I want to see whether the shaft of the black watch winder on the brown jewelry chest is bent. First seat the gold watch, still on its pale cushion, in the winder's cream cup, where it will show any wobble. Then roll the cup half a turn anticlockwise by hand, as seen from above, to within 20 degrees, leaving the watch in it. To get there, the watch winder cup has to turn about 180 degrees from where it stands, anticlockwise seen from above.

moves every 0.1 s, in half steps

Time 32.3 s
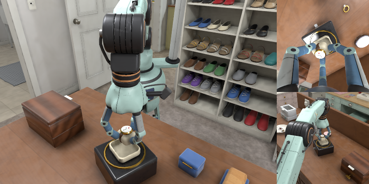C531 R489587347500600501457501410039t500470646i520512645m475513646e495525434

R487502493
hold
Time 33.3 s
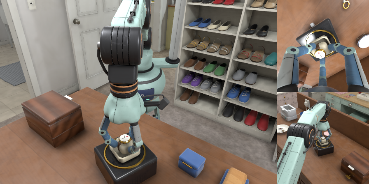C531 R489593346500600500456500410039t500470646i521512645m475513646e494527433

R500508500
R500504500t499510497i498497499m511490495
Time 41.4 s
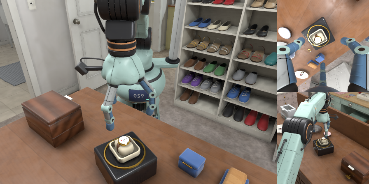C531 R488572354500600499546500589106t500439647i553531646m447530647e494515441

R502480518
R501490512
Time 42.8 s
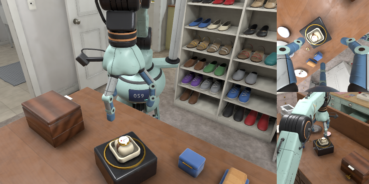C531 R488569356500600500546500589106t500439647i553531646m447530647e495512443

hold
hold
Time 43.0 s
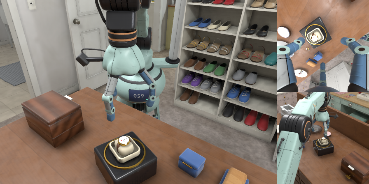C531 R488569356500600500546500589106t500439647i553531646m447530647e495512443

hold
hold
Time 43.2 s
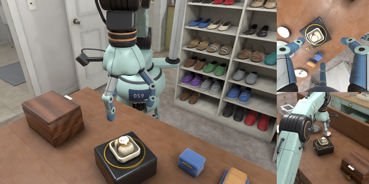C531 R488569356500600500546500589106t500439647i553531646m447530647e495512443

done
